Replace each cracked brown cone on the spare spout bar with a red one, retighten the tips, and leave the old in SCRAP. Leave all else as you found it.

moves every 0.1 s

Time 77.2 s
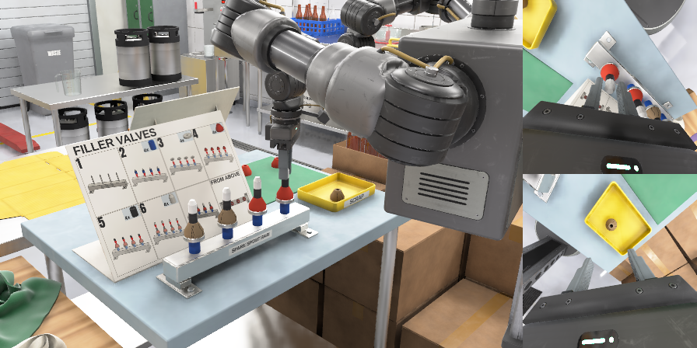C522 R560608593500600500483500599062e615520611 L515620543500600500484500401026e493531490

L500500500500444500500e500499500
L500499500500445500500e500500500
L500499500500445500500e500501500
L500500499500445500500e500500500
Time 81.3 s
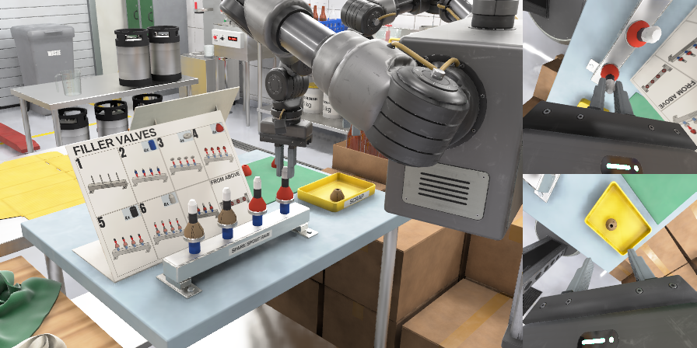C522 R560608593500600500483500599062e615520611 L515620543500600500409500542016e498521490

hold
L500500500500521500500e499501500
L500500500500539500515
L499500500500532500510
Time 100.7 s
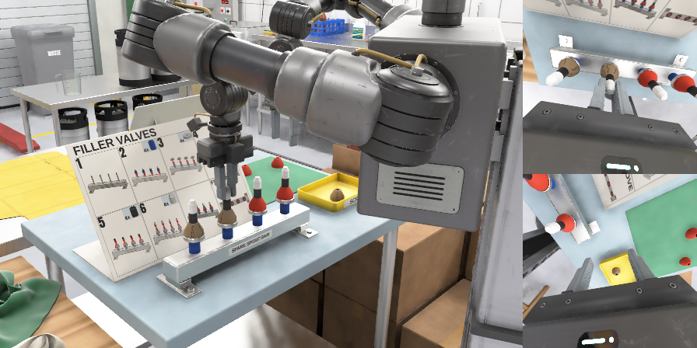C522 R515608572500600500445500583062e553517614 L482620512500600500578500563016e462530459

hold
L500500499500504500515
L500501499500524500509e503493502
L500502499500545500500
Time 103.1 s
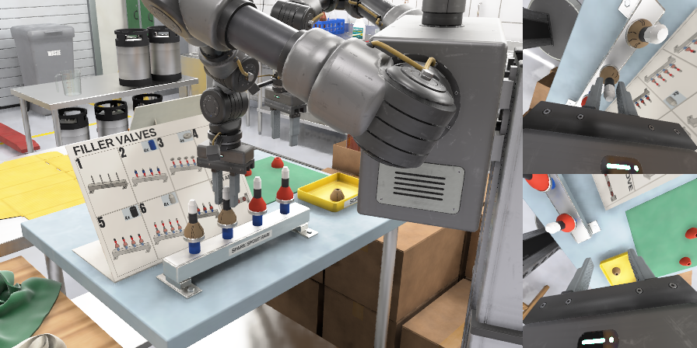C522 R515608572500600500445500583062e553517614 L482624512500600500415500552025e471515464

L500502500500558500500e497504498
L500502500500558500500
L500502500500557500500e498504499
L500502500500554500500
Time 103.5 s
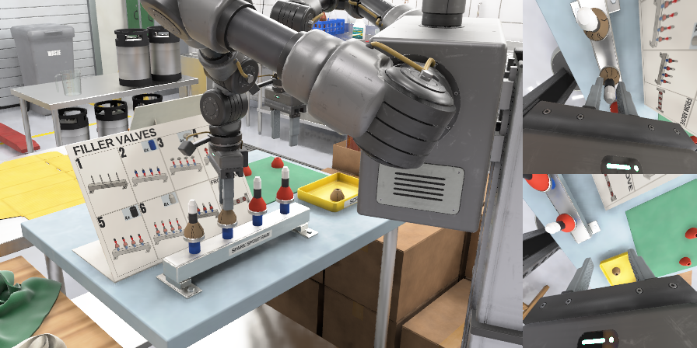C522 R515608572500600500445500583062e553517614 L482625512500600500481500598025e470516464

L500502500500535500500
L500500500
L501499500500502500500
L501499500500500500483
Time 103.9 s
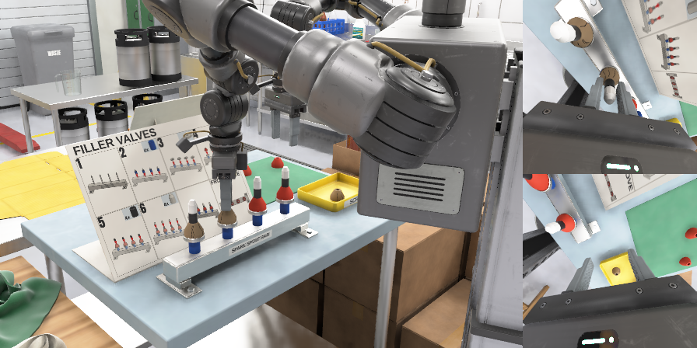C522 R515608572500600500445500583062e553517614 L482625512500600500502500600025e471516465

L500500499
hold
hold
hold
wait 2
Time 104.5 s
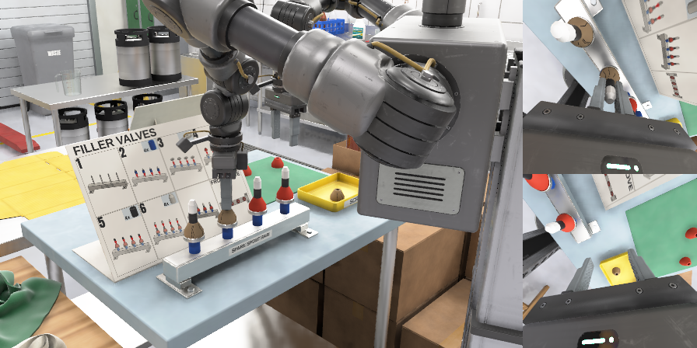C522 R515608572500600500445500583062e553517614 L482625512500600500502500600017e471516465

L500500500500477500500
L500500500500454500500
L500500500500442500500
L500500500500442500500
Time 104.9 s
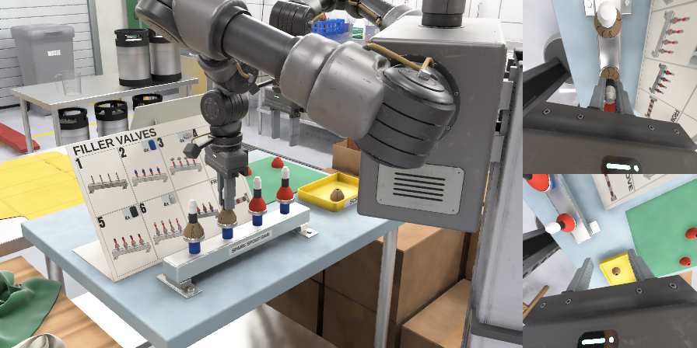C522 R515608572500600500445500583062e553517614 L482625512500600500443500582017e469519463

L500500500501442500500
L500500500501442500500
L500500500500442500500
L500500500500442500500e494512497
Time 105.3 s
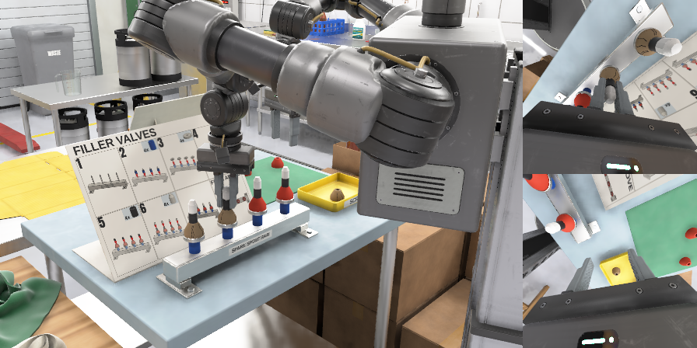C522 R515608572500600500445500583062e553517614 L482625512500600500401500513017e465525461

L500500500501441500500
L500500500500442500500
L500500500500442500500e496512498
L499500500500442500500
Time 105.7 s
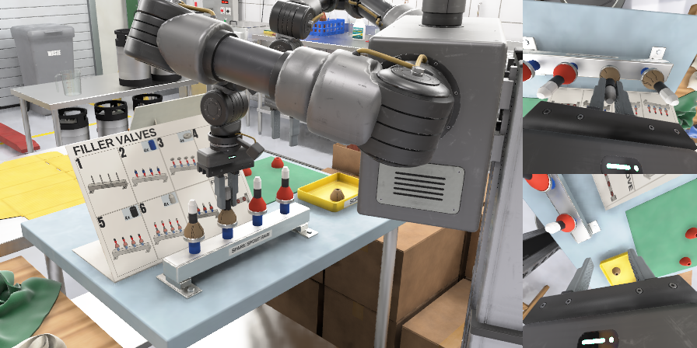C522 R515608572500600500445500583062e553517614 L482625512500600500423500436017e463530460

L499500500500442500500e497507498
L499500500500441500500e499501499
L499500500500442500500e500500500
L499500500500442500500e501496500
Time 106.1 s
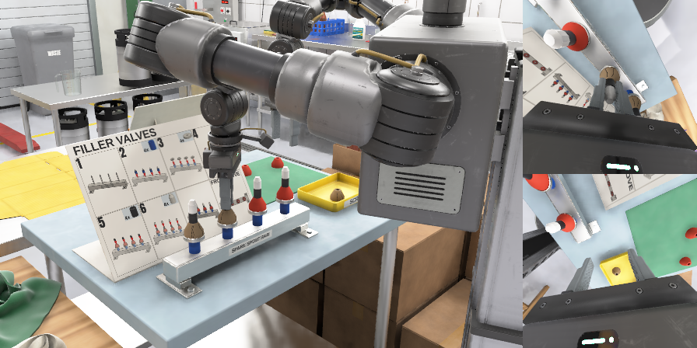C522 R515608572500600500445500583062e553517614 L482625512500600500497500400017e462532460

L499500500500441500500
L499500500500442500500e499502499
L499500500501442500500e500497499
L499500500500442500500
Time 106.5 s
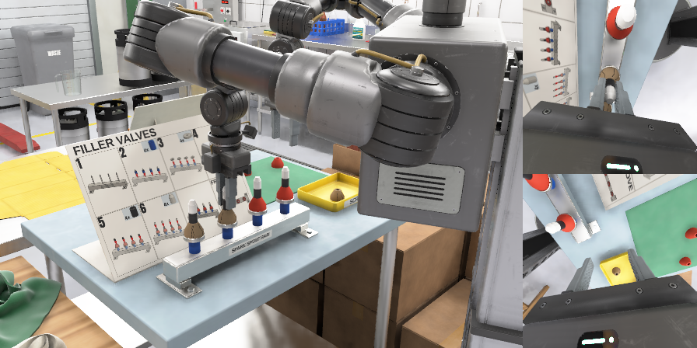C522 R515608572500600501445500583062e553517614 L482625512500600500572500430017e462531460

L499499499500442500500e501497500
L500499499500442500500e500497499
L500499500500442500500e501495500
L500499500500441500500e500498500
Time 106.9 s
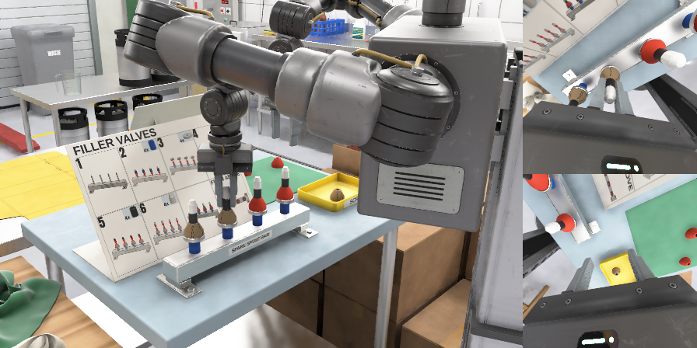C522 R515608572500600500445500583062e553517614 L482625512500600500600500506017e462531460

L500499499500441500500
L500499500500445500500
L500500500500466500500
L500500500500487500500
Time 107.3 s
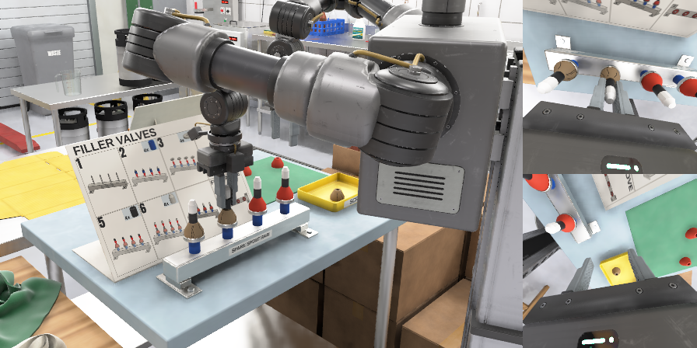C522 R515608572500600500445500583062e553517614 L482624512500600500577500563017e462534459

hold
hold
L500494499500501500500e501492499
L500488499500503500500
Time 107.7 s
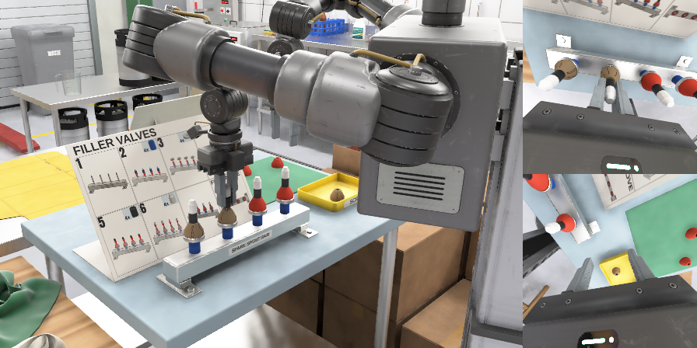C522 R515608572500600500445500583062e553517614 L482624512500600500577500563017e462533459

L500480500500507500500
L500475499500510500500
L499472495500512500500e504471492
L498474489500512500500e504467488
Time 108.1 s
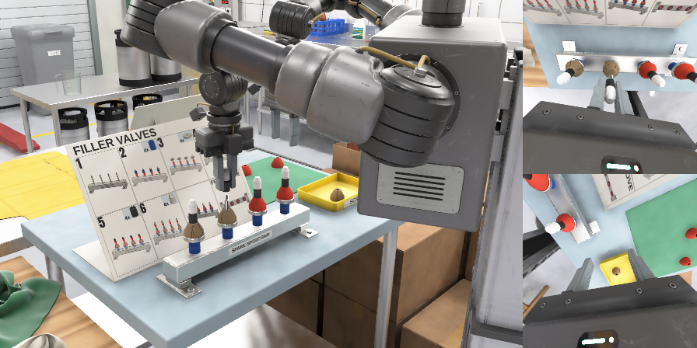C522 R515608572500600500445500583062e553517614 L482614512500600500585500553017e463524457

L496479478500510500500e498472478
R500500499 L494485468500507499500e491483469
R496500493 L491493457500504499500e486493461
R491499485 L488498451e485496456
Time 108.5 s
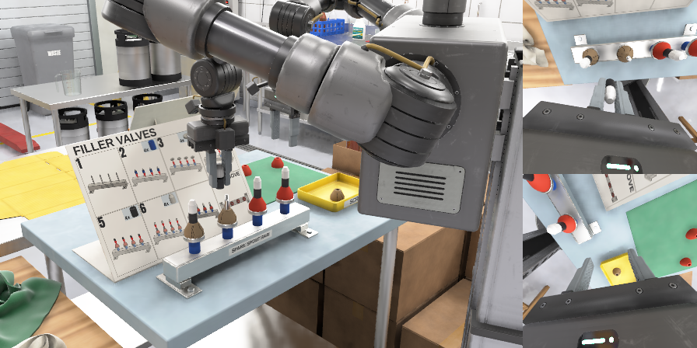C522 R514608570500600500445500583062e552517613 L479608497500600501590500543017e460516445

R485499473 L488500448
R480500463 L489500448
R476500455e457493467 L489500448
R473500451e455493461 L489500449499500500500
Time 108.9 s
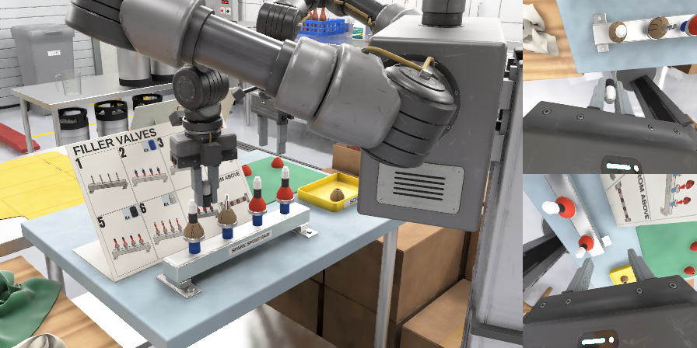C522 R506608555500600501445500583062e537515604 L474608476500600501590500543017e454516424

R472499449e457495459 L491500454
R472500449499501500500e461498459 L492500462
R473501450e464499456 L495500473
R473500451 L497500484
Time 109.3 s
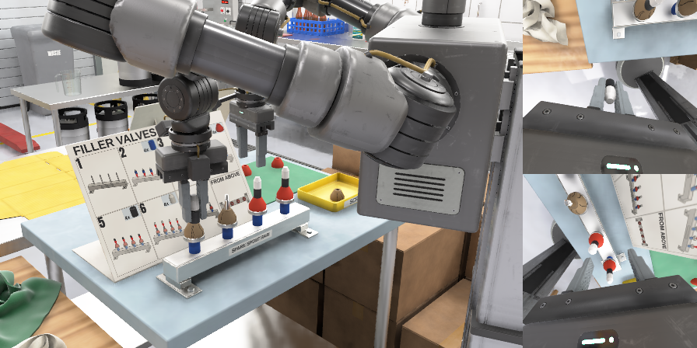C522 R494608534501600500445500584062e520513586 L471608461500600501590500543017e454516408

R473502451 L499500493
R474506453
R479514461
R484521470
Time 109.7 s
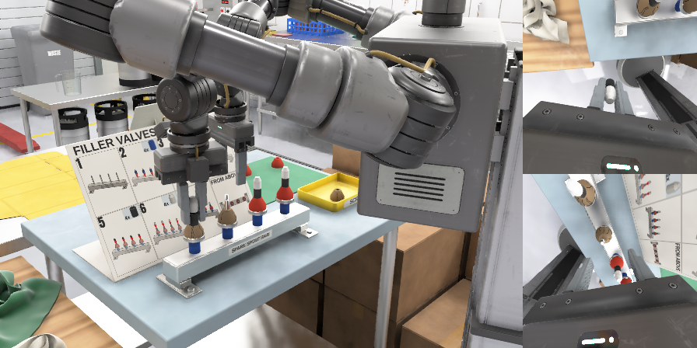C522 R484612516501600500445500584062e508517568 L470608460500600500590500543017e454516406

R490529483e486520481
R495533492
R499533499
R500530500
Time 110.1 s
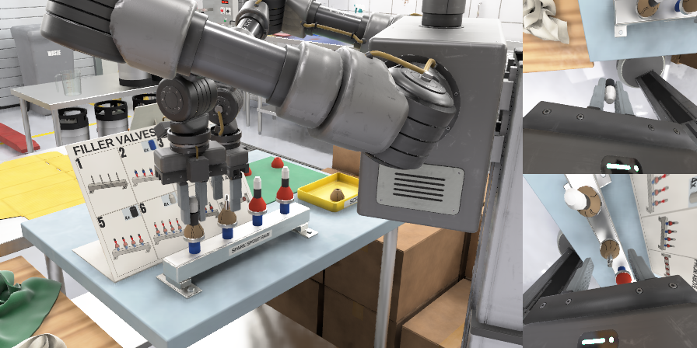C522 R482625512501600500445500584062e503526562 L471608460500600500590500543017e454516406

R500525500
R500518500
R501511501
R501506500
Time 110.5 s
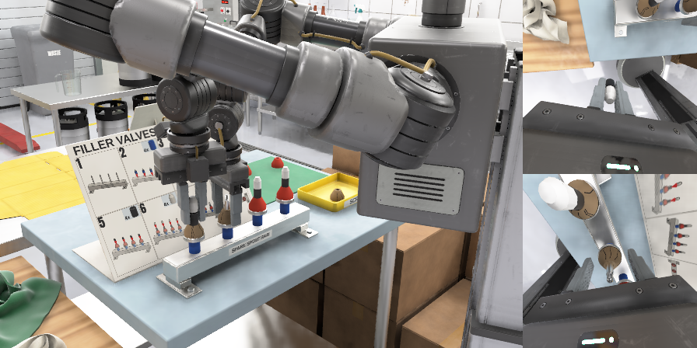C522 R482632512500600500445500584062e502533561 L470608460500600500590500543017e454516406

R500502500
hold
hold
R500500500500500500463
hold
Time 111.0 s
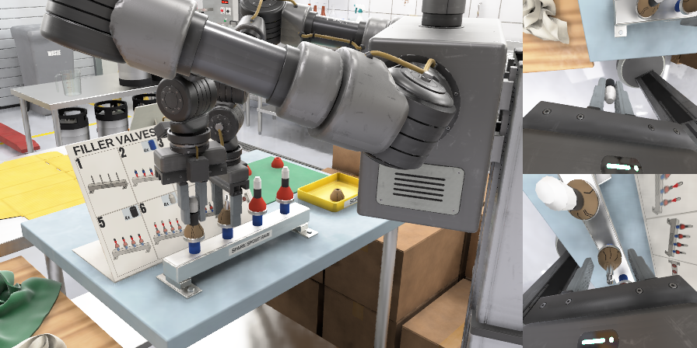C522 R482633512500600500445500584060e501533561 L471608460500600500590500543017e454516406

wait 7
R501500500
R501500501
hold
hold
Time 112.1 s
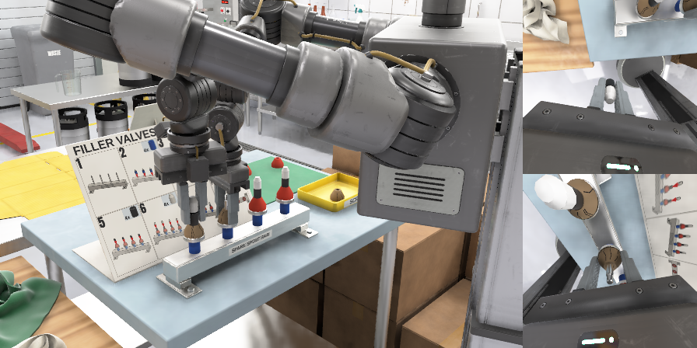C522 R482633512500600500445500584038e502533562 L471608460500600500590500543017e454516406

R501493501
R501485501
R501474501e505477501
R501465501
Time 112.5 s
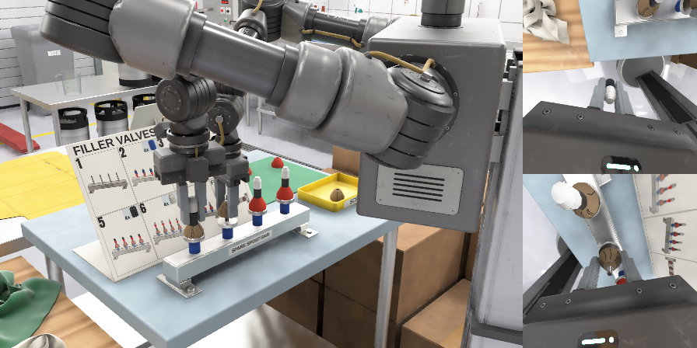C522 R482627512500600500445500584038e503529562 L470608460500600500590500543017e454516406

R504459505
R508460510
R515467521
R521476530
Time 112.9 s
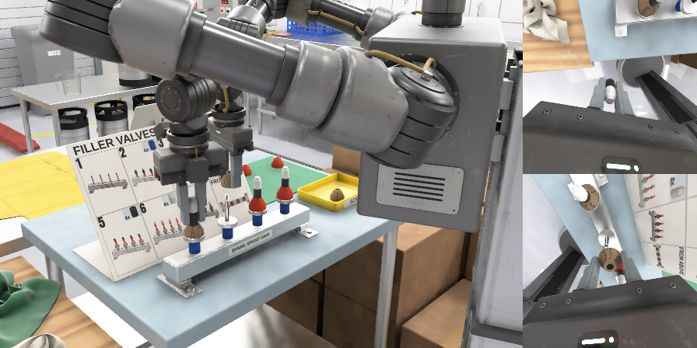C522 R485612516500600500445500584038e508517567 L470608460500600500590500543017e454516406

R526488538e524487538
R530496543e527492542
R532499545
R533500546
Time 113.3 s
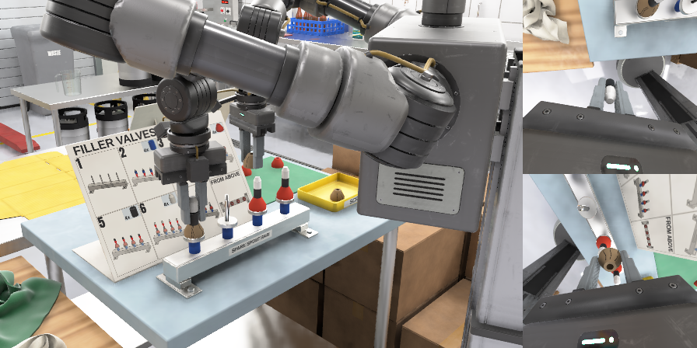C522 R497608533500600500445500584038e519513584 L470608460500600500590500543017e454516406

R533500546
R533501546
R533505546e541504539
R531510544
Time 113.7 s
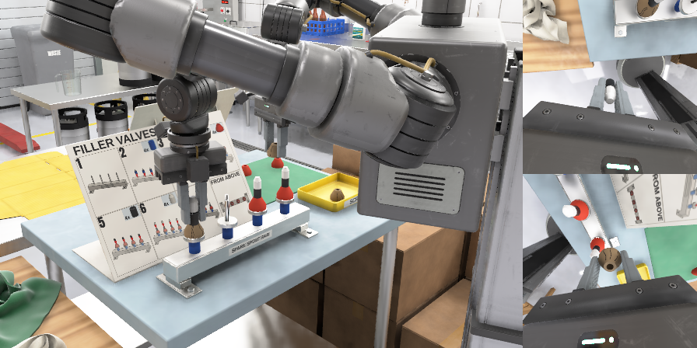C522 R511609552500600500445500584038e535515602 L471608460500600500590500543017e454516406

R529518541
R527526538
R525534535
R523539533
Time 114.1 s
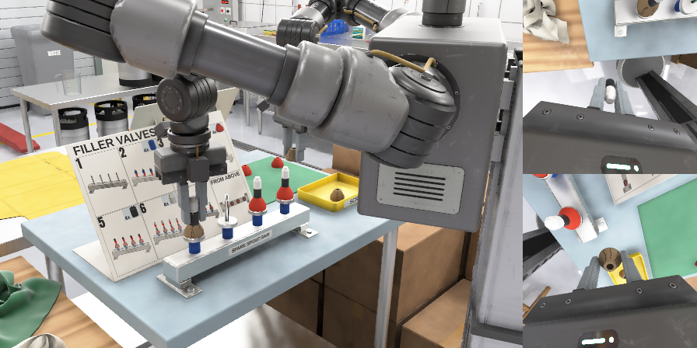C522 R522620568500600500445501584038e551525616 L471608460500600500590500543017e454516406

R522541531e529532520
R522541531
R524535533
R526530535
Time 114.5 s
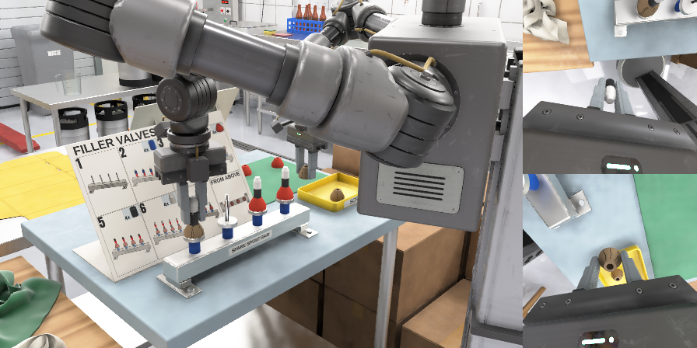C522 R532636582500600500445501584038e565539624 L470608460500600500590500543017e454516406

R524523533e546523512
R521518529e541521508
R514513519
R508510510
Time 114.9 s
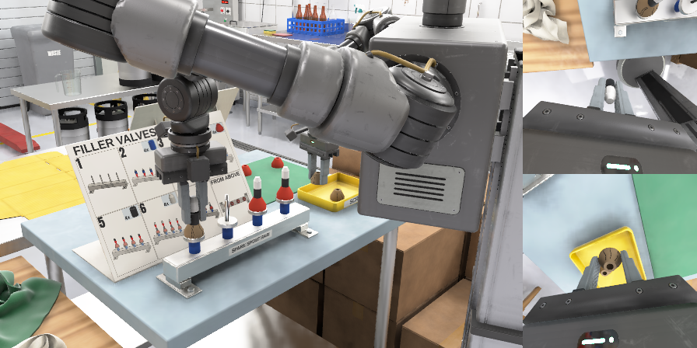C522 R540644593500600500446500584038e582547627 L471608460500600500590500543017e454516406

R503505504
hold
R500500500
hold
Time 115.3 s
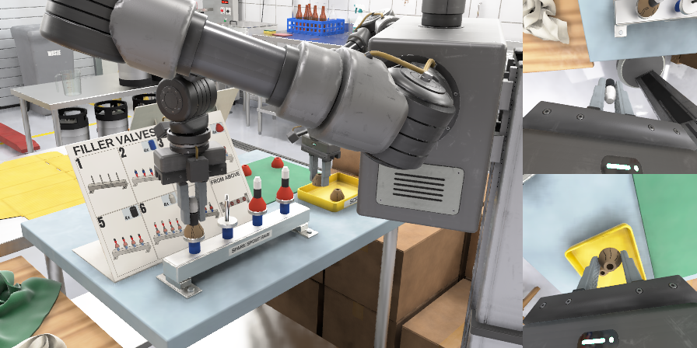C522 R541646595500600500446500584038e583548627 L470608460500600500590500543017e454516406

R500501499
R502508499
R504517498
R503522499e499516499
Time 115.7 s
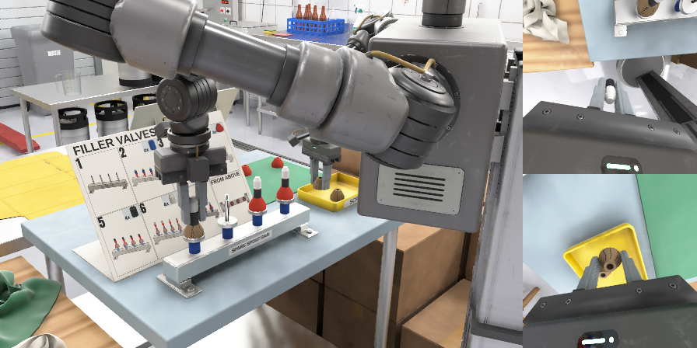C522 R542649594500600500446500584038e582549627 L471608460500600500590500543017e454516406

R501522500e498516499
R501517500e498511499
R500511500e499506500
hold
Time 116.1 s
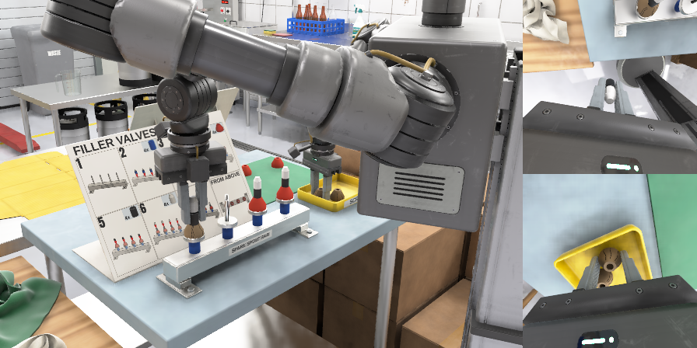C522 R542656594500600500446500584038e581554627 L471608460500600500590500543017e454516406

R500501499
hold
hold
R500500500500500500514
R500500500500500500509
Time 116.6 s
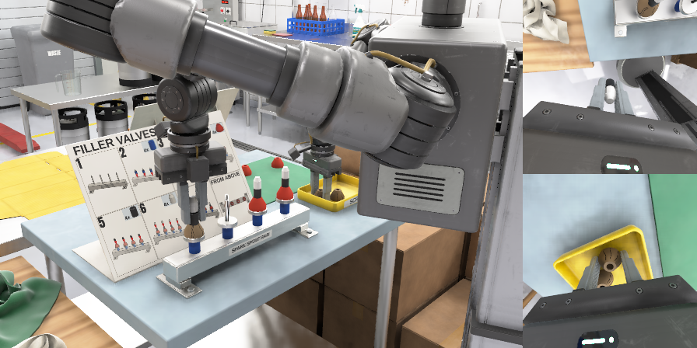C522 R542657594500600500446500584038e581555627 L471608460500600500590500543017e454516406

hold
hold
R500498500
R500493500
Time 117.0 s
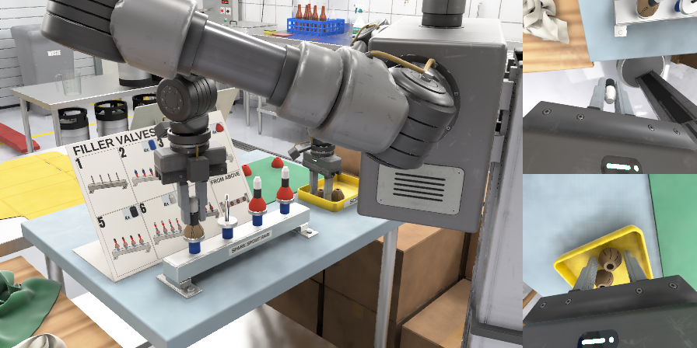C522 R542657594500600500446500584047e581555627 L471608460500600500590500543017e454516406

R499485501500500500504
R498475505
R495469512500500500506
R491472523
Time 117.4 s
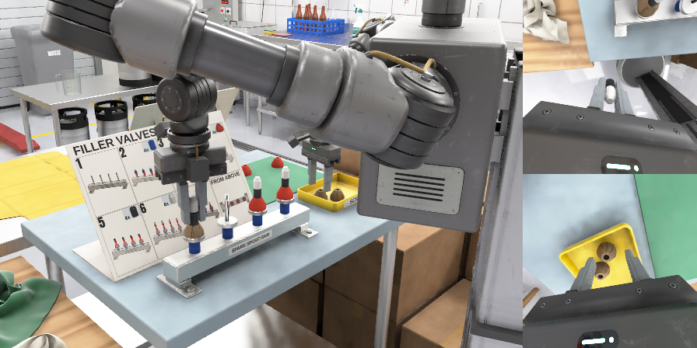C522 R541648596500600500446500584053e585550627 L471608460500600500590500543017e454516406

R485478534500500500503
R481488544
R479496550
R478500553e490497499
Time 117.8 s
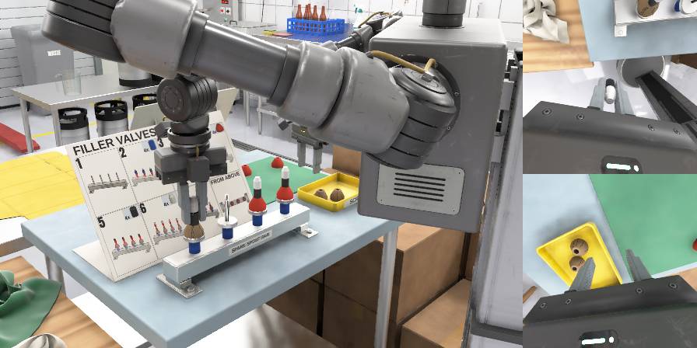C522 R534642614500600500446500584056e587548628 L471608460500600500590500543017e454516406

R478501552500500500505e484495499
R477500552
R478500552501500500500
R478500552
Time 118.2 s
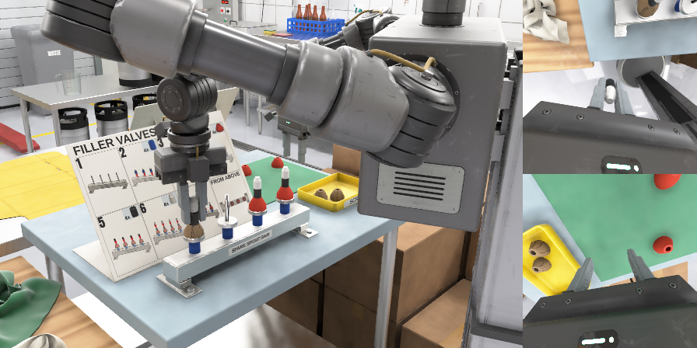C522 R525642635500600499445501584061e579546627 L471608460500600500590500543017e454516406

R478501550501500500504
R479501547
R482501542
R486503533
